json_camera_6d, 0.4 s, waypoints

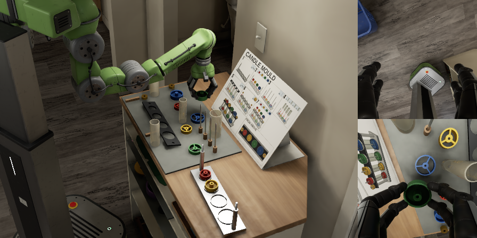R 95 -106 1918, 0 79 61, -99 9 -11, 34, tips 18 -25 146, 18 25 146, -18 26 146, -18 -26 146. L -694 -395 2214, 0 79 61, 100 -1 2, 126, tips 18 74 147, 18 -74 147, -18 -74 147, -18 74 147. Base. Camera 1200, 0 -79 -61
{"right": {"position": [0.095, -0.106, 1.918], "rotation": [0.148, 0.606, -0.781, -0.989, 0.093, -0.115], "gripper": 0.034, "thumb": [0.018, -0.025, 0.146], "index": [0.018, 0.025, 0.146], "middle": [-0.018, 0.026, 0.146], "ring": [-0.018, -0.026, 0.146]}, "left": {"position": [-0.694, -0.395, 2.214], "rotation": [-0.023, -0.608, 0.793, 1.000, -0.010, 0.021], "gripper": 0.126, "thumb": [0.018, 0.074, 0.147], "index": [0.018, -0.074, 0.147], "middle": [-0.018, -0.074, 0.147], "ring": [-0.018, 0.074, 0.147]}, "base": [0.000, 0.000, 0.000]}

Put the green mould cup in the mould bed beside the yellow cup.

{"right": {"position": [0.150, -0.085, 1.768], "rotation": [0.170, 0.601, -0.781, -0.985, 0.099, -0.138], "gripper": 0.019, "thumb": [0.018, -0.017, 0.144], "index": [0.018, 0.013, 0.143], "middle": [-0.018, 0.013, 0.142], "ring": [-0.018, -0.013, 0.142]}, "left": {"position": [-0.694, -0.395, 2.213], "rotation": [-0.023, -0.610, 0.792, 1.000, -0.009, 0.022], "gripper": 0.126, "thumb": [0.018, 0.074, 0.147], "index": [0.018, -0.074, 0.147], "middle": [-0.018, -0.074, 0.147], "ring": [-0.018, 0.074, 0.147]}, "base": [0.000, 0.000, 0.000]}
